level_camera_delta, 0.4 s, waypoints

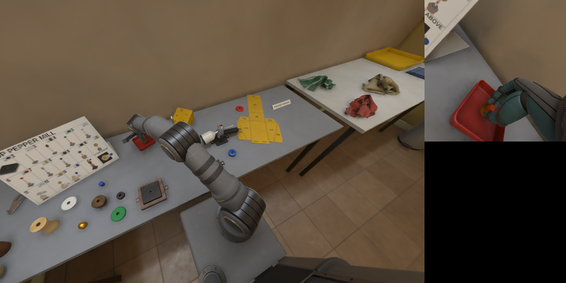R -382 602 495, 0 100 0, -60 0 80, 12, tips 12 25 104, 20 49 106, 5 50 106. Base. Head -26 52. Camera 638, 0 79 62, 100 0 0

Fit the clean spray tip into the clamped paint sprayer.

R516460466500490500519t500492500i500512500m500510500 B499500500 E501500
